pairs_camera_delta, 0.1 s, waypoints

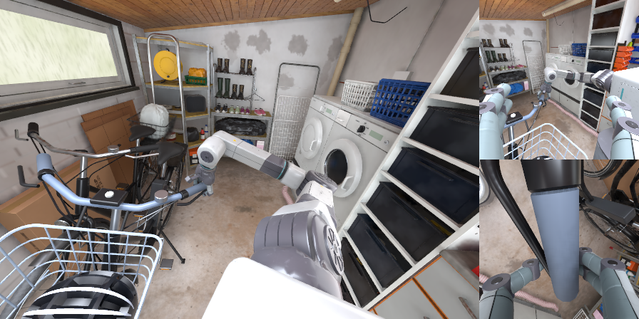R -165 131 691, -30 68 67, -65 -66 37, 22, tips 0 -23 144, 12 13 144, -12 20 145. L -396 58 69, 66 -27 70, 74 42 -53, 126, tips 0 75 145, 12 -74 147, -12 -74 147. Camera 1485, 8 -86 -50

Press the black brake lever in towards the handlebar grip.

R: position x=-5 y=-7 z=-3 rotation rx=+0.1 ry=+0.1 rz=+0.6 grip=-15 thumb thumb_x=+0 thumb_y=+21 thumb_z=-9 index index_x=+0 index_y=-11 index_z=-5 middle middle_x=+0 middle_y=-14 middle_z=-5 | L: position x=-2 y=+0 z=+0 rotation rx=+0.1 ry=+0.0 rz=+0.0
